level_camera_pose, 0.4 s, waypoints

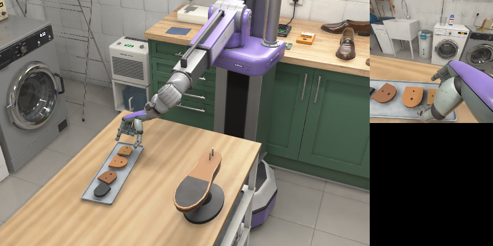R -215 906 1224, -28 83 -48, -86 1 52, 40, tips 15 7 122, 16 88 122, 6 36 87, -9 31 79, -18 33 70. Base. Camera 1844, 0 56 83, 100 1 0
R446726556472583452414501552040t500500500i500500500m500500500r500500500l500500500 B500500500

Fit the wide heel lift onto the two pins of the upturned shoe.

R440736546472584453415501553040t500499500l500500501
